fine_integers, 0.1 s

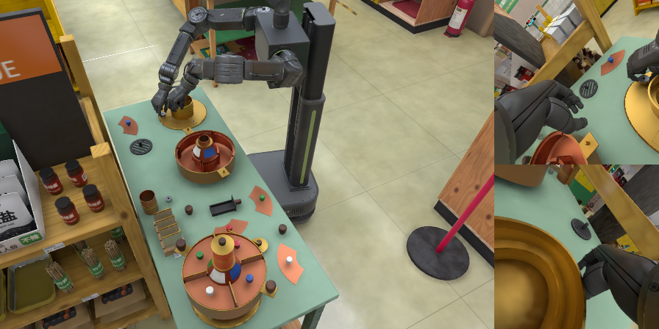R 586 -33 29, 3 0 -100, 64 77 2, 9, tips 11 24 104, 14 55 105, 6 38 58, -9 34 52, -18 34 47. L 507 120 174, 0 0 -100, -98 -20 0, 16, tips 13 -25 105, 20 -54 105, 5 -53 105, -9 -34 56, -18 -33 50. Base. Camera 453 1388 1170, -13 -66 -74, -98 18 1
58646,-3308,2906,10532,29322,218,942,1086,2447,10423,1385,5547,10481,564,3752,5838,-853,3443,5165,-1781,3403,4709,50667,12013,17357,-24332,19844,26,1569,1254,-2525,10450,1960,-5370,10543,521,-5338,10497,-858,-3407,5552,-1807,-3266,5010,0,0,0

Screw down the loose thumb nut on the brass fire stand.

58621,-3313,2917,10545,29318,219,1242,1386,2147,10423,1185,5847,10481,562,3750,5847,-863,3442,5090,-1741,3406,4730,50643,12019,17370,-24326,19838,36,1603,1230,-2533,10453,1958,-5419,10547,526,-5381,10504,-867,-3343,5487,-1751,-3296,4921,-9,10,0
